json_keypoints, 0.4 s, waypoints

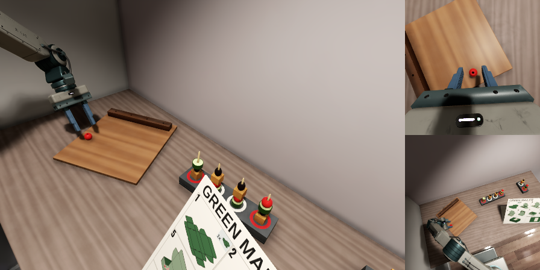R 574 220 76, 4 -50 -87, -100 -8 0, 43. Base. Camera 363 -480 547, 61 51 -61, 68 -72 8
{"arm": {"points": [568.9, 280.0, 179.8, 605.5, 222.9, 75.9, 542.3, 217.9, 75.7]}, "base": [0.0, 0.0, 0.000]}

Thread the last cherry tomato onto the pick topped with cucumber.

{"arm": {"points": [569.6, 280.5, 134.7, 606.2, 223.5, 30.7, 543.0, 218.5, 30.5]}}
